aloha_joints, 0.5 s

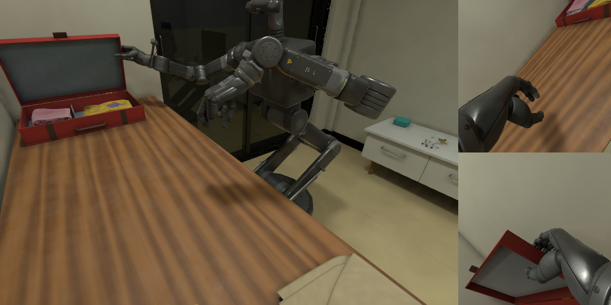R joints 46 56 -22 103 -28 -68 150, 626 -515 277, 99 -16 5, -17 -95 27, 44, tips 15 17 124, 21 76 125, 4 76 125, -12 77 121, -27 79 110. L joints 98 72 -65 106 85 -70 15, 535 325 193, 10 -4 -99, -93 35 -10, 30, tips 15 -24 125, 24 -69 125, 6 -69 125, -10 -40 66, -21 -39 59. Torso joints 172. Base. Camera 839 884 471, -45 -74 -51, -85 52 0
[1.702, 1.250, -1.137, 1.851, 1.478, -1.220, 0.259, 0.31, 0.015, -0.024, 0.125, 0.024, -0.069, 0.125, 0.006, -0.069, 0.125, -0.010, -0.040, 0.066, -0.021, -0.039, 0.059, 0.803, 0.984, -0.389, 1.800, -0.483, -1.187, 2.613, 0.46, 0.015, 0.017, 0.124, 0.021, 0.076, 0.125, 0.004, 0.076, 0.125, -0.012, 0.077, 0.121, -0.027, 0.079, 0.110, 0.172, 0.000, 0.000, 0.000]

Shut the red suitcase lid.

[1.700, 1.250, -1.138, 1.851, 1.477, -1.218, 0.259, 0.31, 0.015, -0.024, 0.125, 0.024, -0.070, 0.126, 0.006, -0.069, 0.125, -0.010, -0.040, 0.066, -0.021, -0.039, 0.059, 0.766, 1.070, -0.440, 1.903, -0.502, -1.075, 2.548, 0.46, 0.015, 0.017, 0.124, 0.021, 0.077, 0.125, 0.004, 0.077, 0.125, -0.012, 0.077, 0.121, -0.027, 0.079, 0.110, 0.172, 0.000, 0.000, 0.000]
